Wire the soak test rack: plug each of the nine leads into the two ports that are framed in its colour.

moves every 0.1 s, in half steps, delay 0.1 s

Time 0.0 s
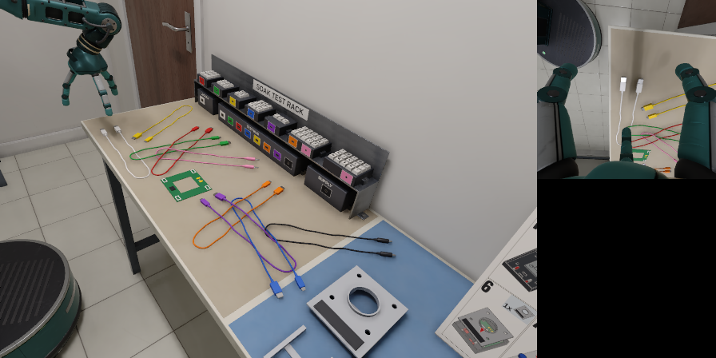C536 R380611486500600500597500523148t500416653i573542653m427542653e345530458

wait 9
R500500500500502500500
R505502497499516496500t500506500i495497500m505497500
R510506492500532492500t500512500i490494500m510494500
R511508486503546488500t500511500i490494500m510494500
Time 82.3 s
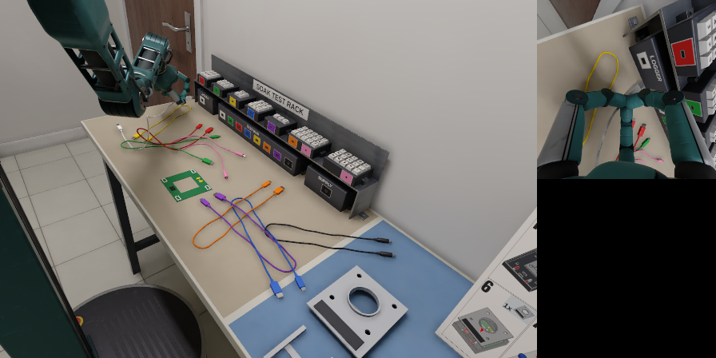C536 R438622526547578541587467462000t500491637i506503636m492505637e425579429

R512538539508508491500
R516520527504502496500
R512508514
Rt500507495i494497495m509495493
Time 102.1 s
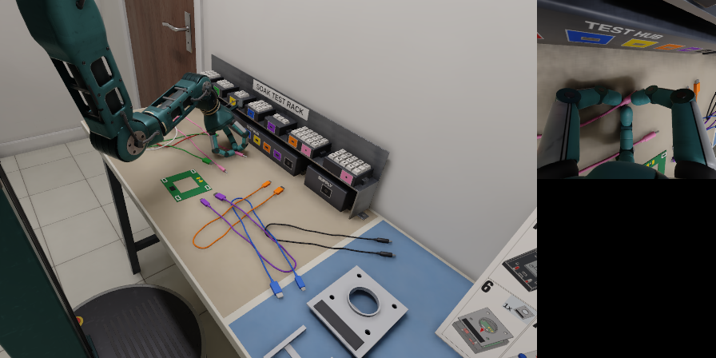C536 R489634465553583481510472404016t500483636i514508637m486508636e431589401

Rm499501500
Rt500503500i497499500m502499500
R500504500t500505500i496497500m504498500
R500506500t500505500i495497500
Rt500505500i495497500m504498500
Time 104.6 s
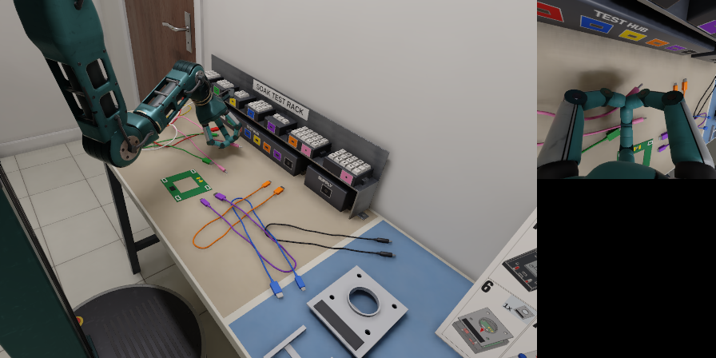C536 R483624462554584489523473407001t500490637i505503635m491505636e428589396

R453452500500450503500t500507495i493496495m509495493
R451462511500448503500t500508494i492495493m510494492
R450470521501448501500
R448474525501450499500
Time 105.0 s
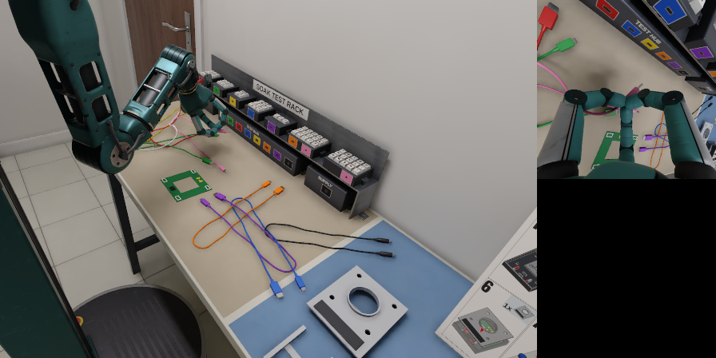C536 R473614464553584510557474422001t500490636i505503635m491505636e426590391

R448474525501450499500
R448474525500448500500
R450474526500448500500
R450474526501450501500
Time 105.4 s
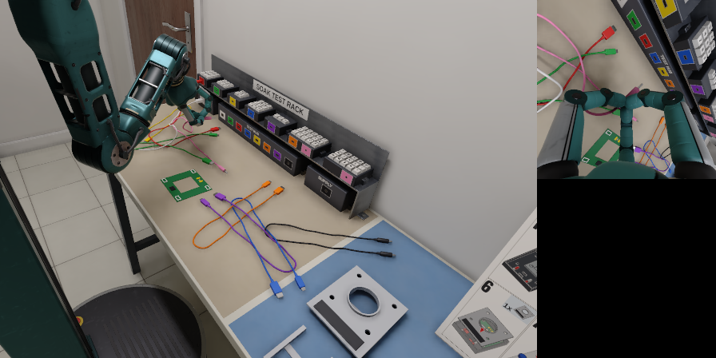C536 R461609470546583530582473449001t500490636i505503635m491505636e426590392

R450474526503450500500
R450474526501448499500
R445484531503448497500
R440496539507450498500
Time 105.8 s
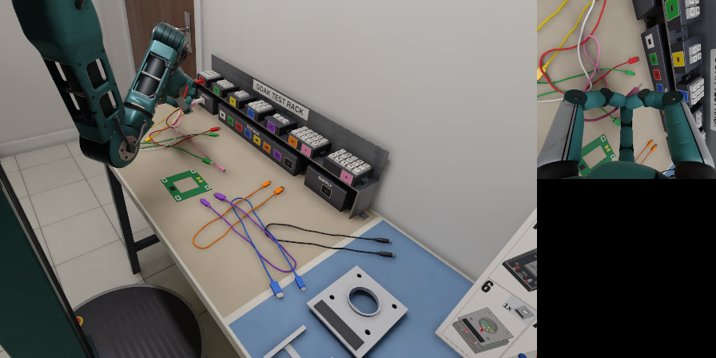C536 R450603476532582547595473483001t500490636i505503635m491505636e427589396

R434506542507450498500t500507495i493496495m509495493
R433510544507450498500t500507496i494496496m508495494
R433512547510450498500
R432512548510450498500t500506496
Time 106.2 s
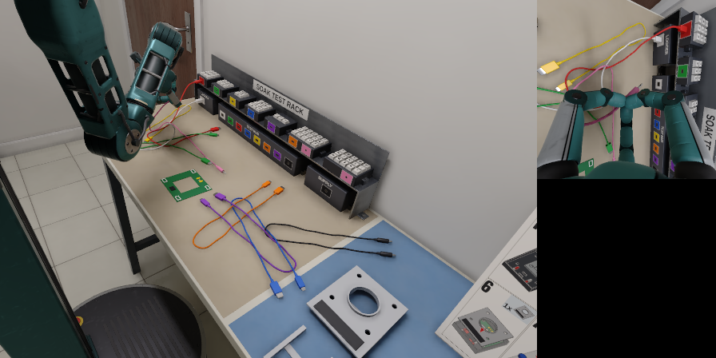C536 R435604486513579560594471518001t500490637i505503635m491505637e428589400

R432512548510450498500
R432514545508448497500t500507495
R437524542506448497500
R443534542504450496500
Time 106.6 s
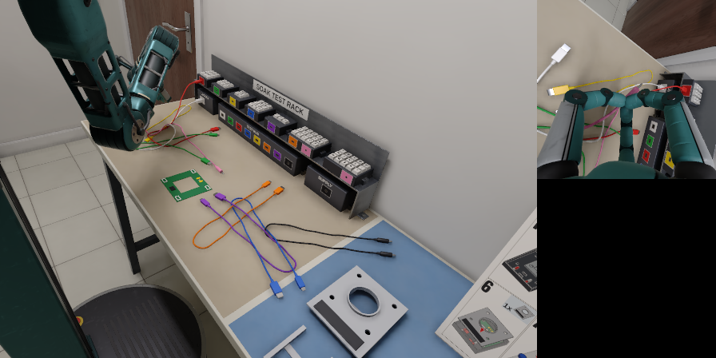C536 R419607496490575566580466550001t500490637i505503635m491505637e428587408

R447542541503450494500
R448546539498448493500t500508495i492496494m509495493
R450548538498448493500t500508494i491495493m510494492
R453550538497450494500t500509494m511494491
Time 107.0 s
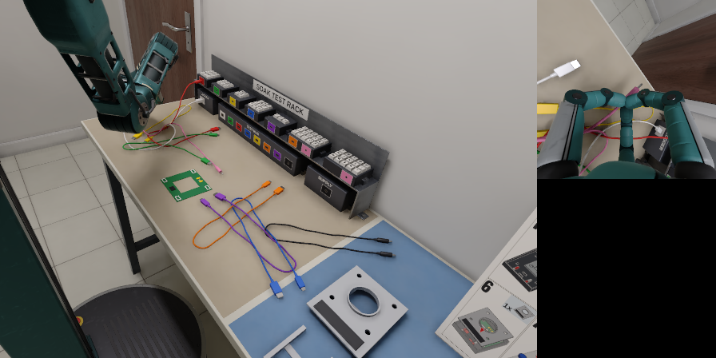C536 R407617505469575558554463576001t500490637i505503635m491505637e427583419

R464552529490452493500
R479552519484454493500
R489544509484464493500
R496534502486476495500
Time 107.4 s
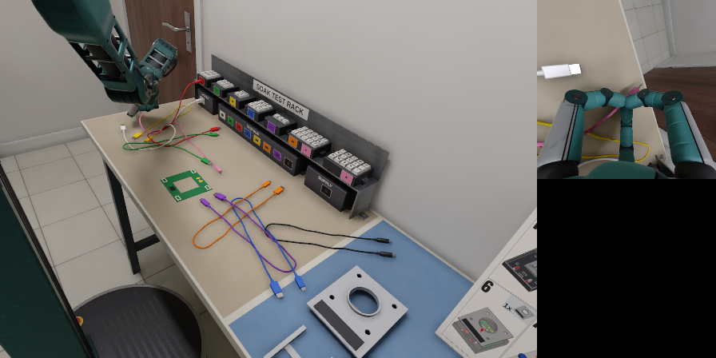C536 R400628510455581539522468592001t500490637i505503635m491505637e426574436

R500528494491486495500
R500524492496494496500t500508494m510494492
R501516493497500497500t500507495i494496495m508495494
hold
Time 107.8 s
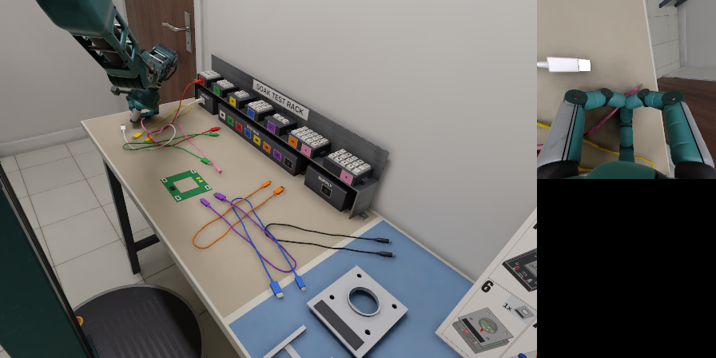C536 R399634509455584530513473595001t500490637i505503635m491505637e425568444

hold
R500500500
hold
Rt500503497i498499497m505497495
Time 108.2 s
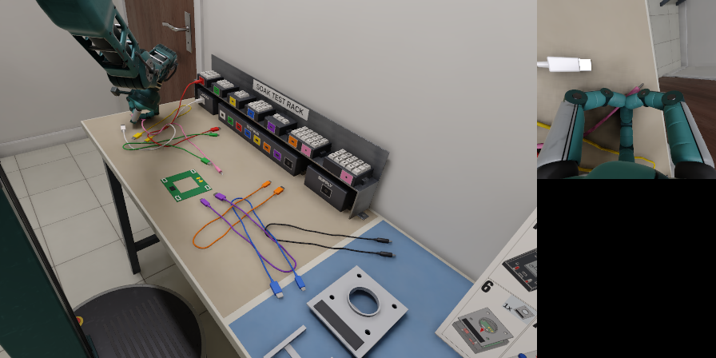C536 R400634509455584530513473595001t500490637i505503635m491505637e425568444

Rt500497499i504502500m499501498
Rt500493499i509505501m495503499
Rt500493500m494503500
hold
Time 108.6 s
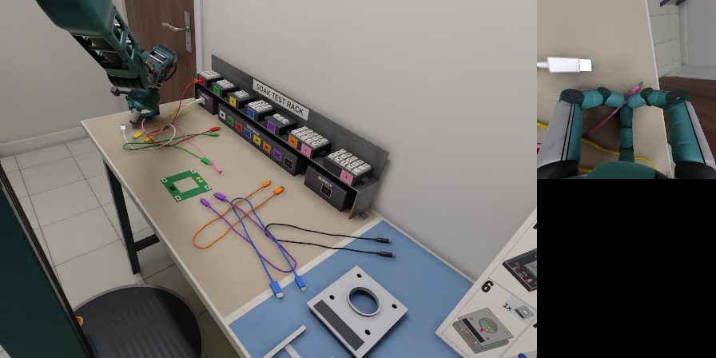C536 R400634509455584530513473595010t500486636i510506635m489507636e425568444

hold
hold
hold
R499496501
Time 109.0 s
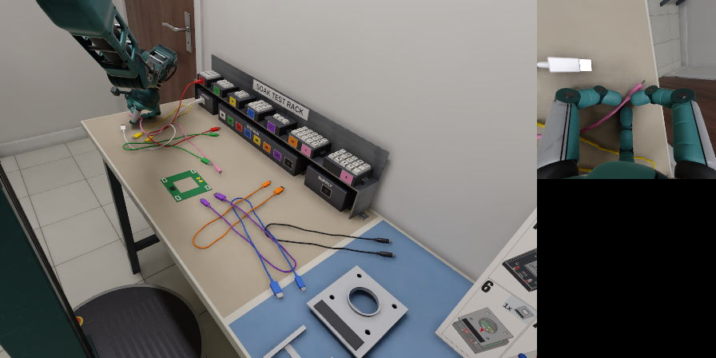C536 R400634509455584530513473595017t500483636i514508636m485508636e425568444

R499492501
R499484501
R500478500501500501500
R500478503
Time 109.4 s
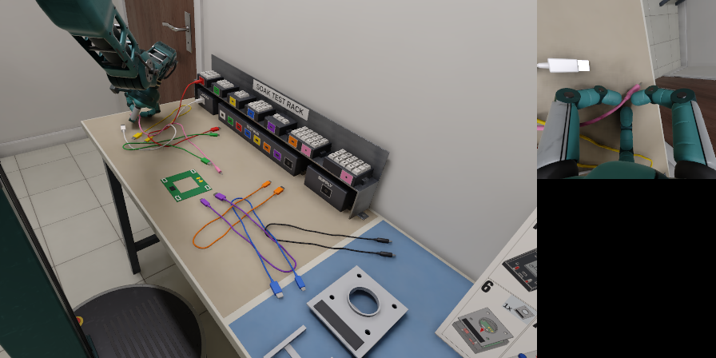C536 R399632509456584530513473595017t500483636i514508636m485508636e425568444

R500484503501500501500
hold
R500498500
hold
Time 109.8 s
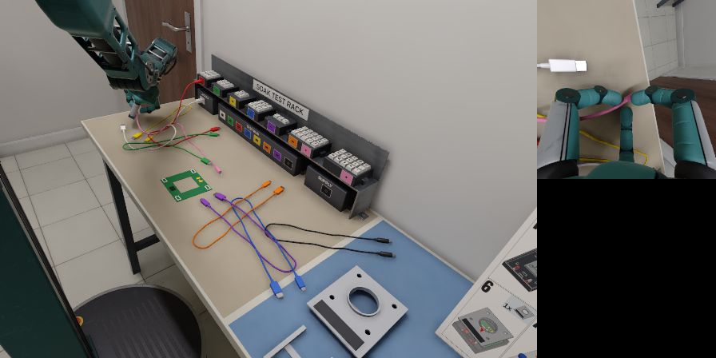C536 R399629510455584531514472595017t500483636i514508636m485508636e425568443

hold
R506486500509516505500
R513468498516532510500
R524450492519548510500
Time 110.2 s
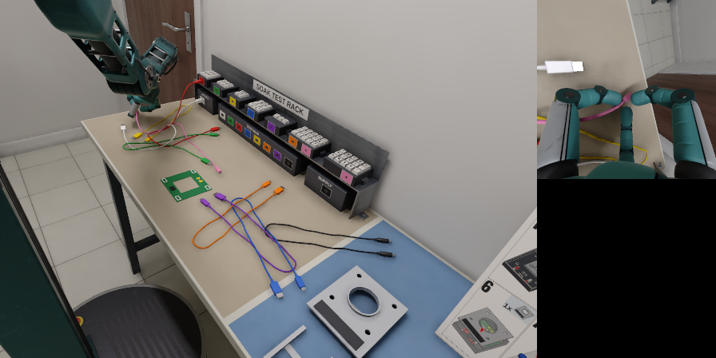C536 R400627510456581538522469592017t500483636i514508636m485508636e426571441

R535440487514560508500
R546448478502566507500
R556462473489566506500
R560472472483566506500
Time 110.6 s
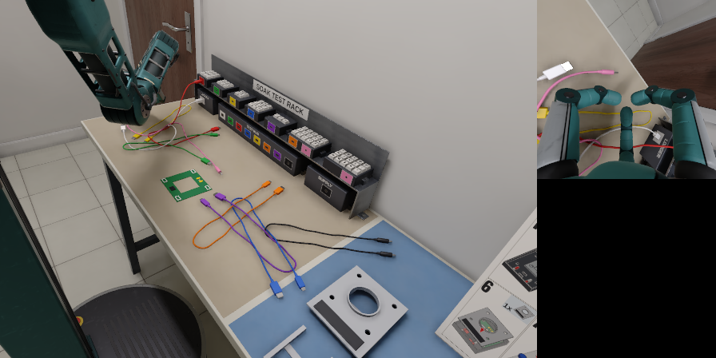C536 R409615507474577558561466572017t500483636i514508636m485508636e427581424

R562478470482566505500
R562488470483566503500
R562498473486568500500
R556510476489568500500
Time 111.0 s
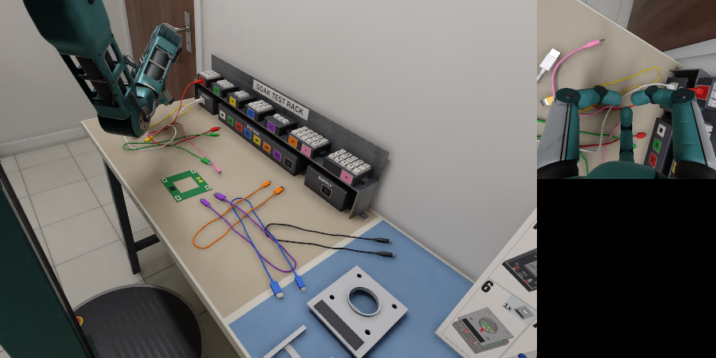C536 R423612501500584554589476538017t500483636i514508636m485508636e428584417

R553516479493568502500
R553520479496568502500
R553520479497568500500
R553520479497568500500
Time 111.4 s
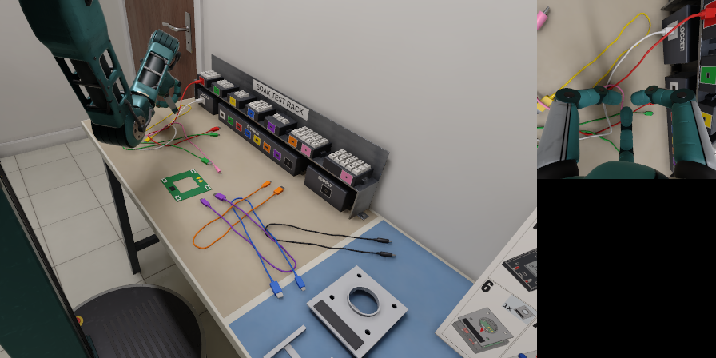C536 R436615496525587543597478490017t500483636i514508636m485508636e428587410

R553520482497568500500
R553522482497570500500
R552522481497568500500
R546526483497560500500
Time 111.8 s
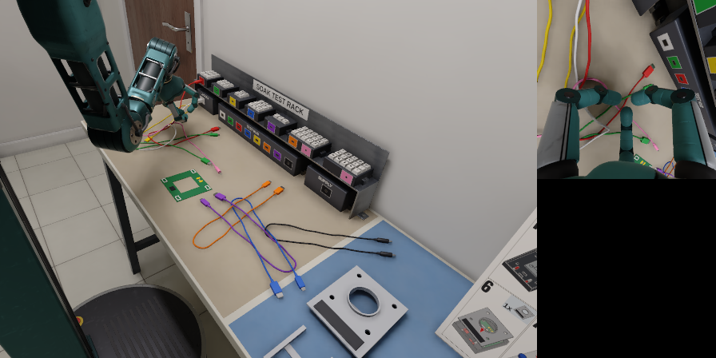C536 R448620491542588524579477444017t500483636i514508636m485508636e427588406

R541532486499550499500
R529534489499536499500
R518532493500524500500
R508518497500512500500
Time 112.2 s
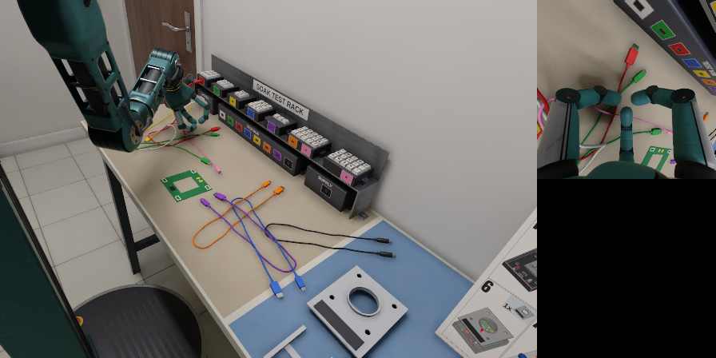C536 R456627488547588507556476421017t500483636i514508636m485508636e427588407

hold
R500500500
hold
R503500500
R510504504500498500500
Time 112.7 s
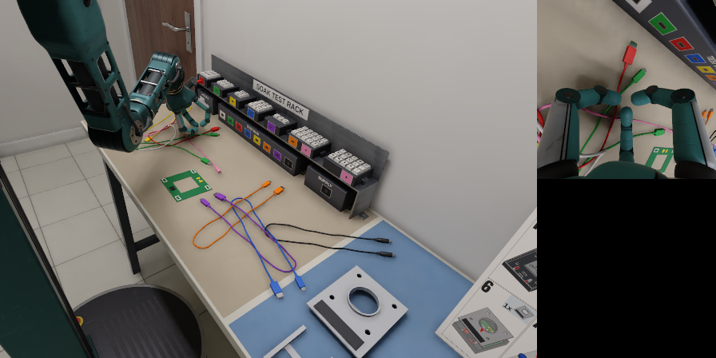C536 R457628487547588506554476419017t500483636i514508636m485508636e427588407

R520508505501496499500
R533512509500494497500
R540516510500494497500
R533518509501494499500
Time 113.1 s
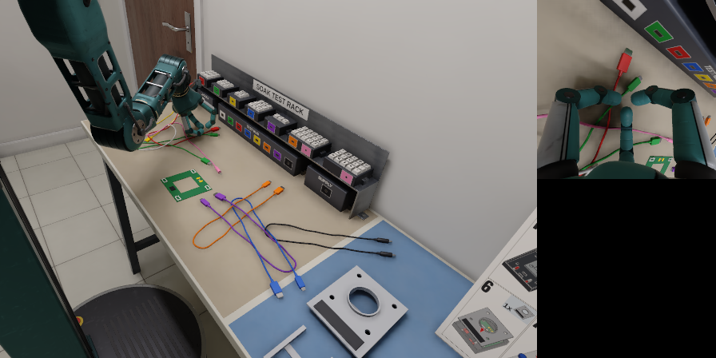C536 R462630489548587507556475421017t500483636i514508636m485508636e428587407

R520520505
R507518501
R503514500
R500510500
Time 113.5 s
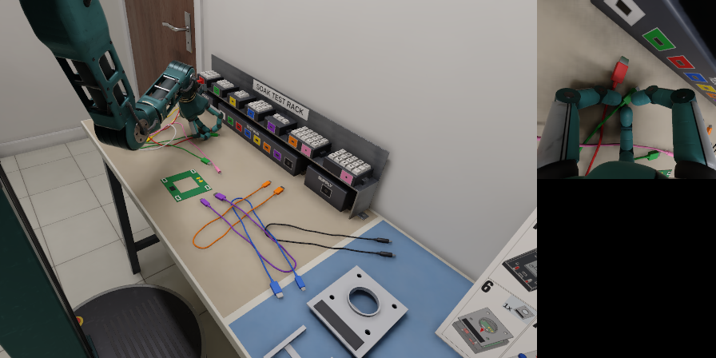C536 R466634490549587509557476422017t500483636i514508636m485508636e430587408

R500504500
R500504500499500499500t500500501
Rm500500501
hold
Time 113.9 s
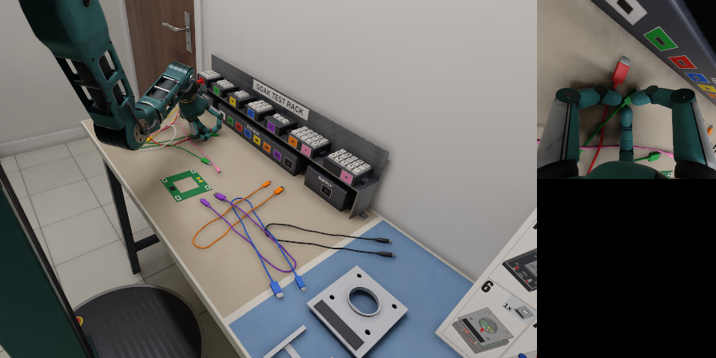C536 R466635490549587508557475422017t500483636i514508636m485509636e430587409

Rt500503501i498499501m502499501
Rt500505500i496498500m504497500
R501506499t500505500i496498500m505497500
Rt500505500i495497500m505497500
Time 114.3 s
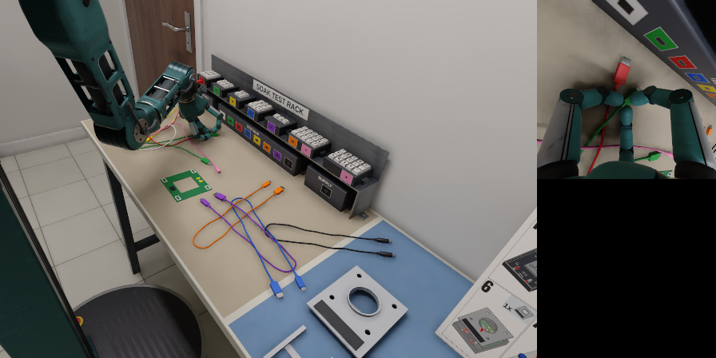C536 R466635490549587508557475422011t500487636i512507637m488507637e430587409

Rt500504500i496497500m505497500
Rt500499500i496497500m500500499
Ri495497500
Rt500503498i497498497m505497496
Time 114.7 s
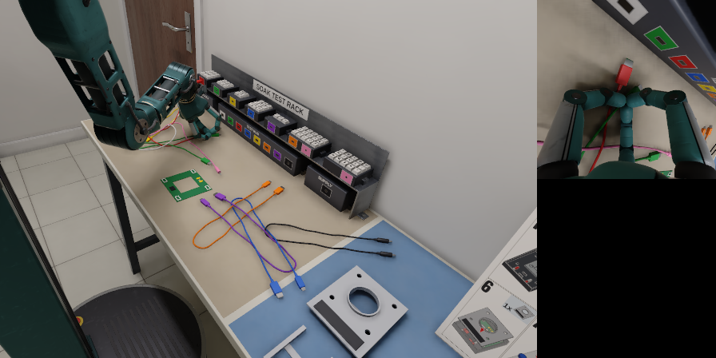C536 R466635490549587508557475422004t500489636i507504637m490506637e430587409

Rt500505498i496497496m507496496
Rt500506497i495497495m508495495
Rm509495495
R500498500t500507496m509495494
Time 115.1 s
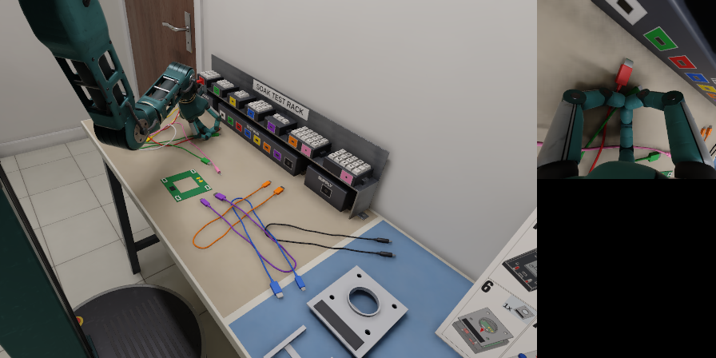C536 R466635490549587508557475422002t500489636i505503635m490506637e430587409

R499488499i495497496m510494493
R500480500i495497496m508495494
R500476500
R500478500
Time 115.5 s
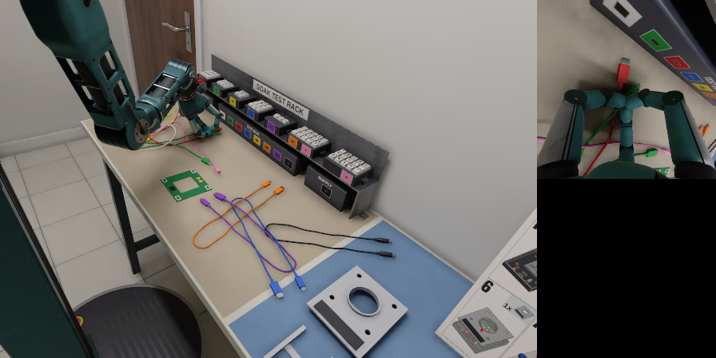C536 R466632490549587508557475422000t500490636i505503635m491505637e430587409

R500484500
R500492500
hold
hold
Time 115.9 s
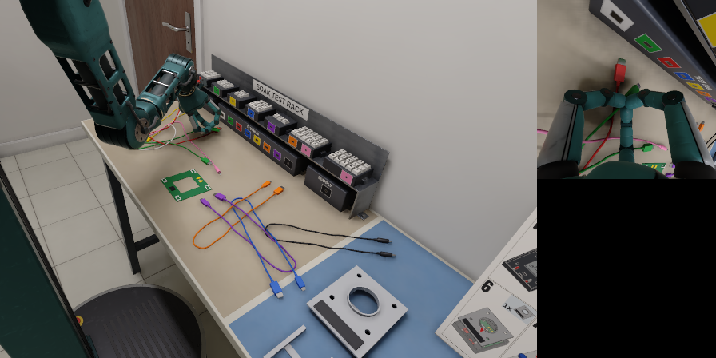C536 R466629490549587508557475422000t500490636i505503635m491505637e430587409

R508480483500510500500
R520462464501524501500
R530464446501538501500
R535478431500546503500
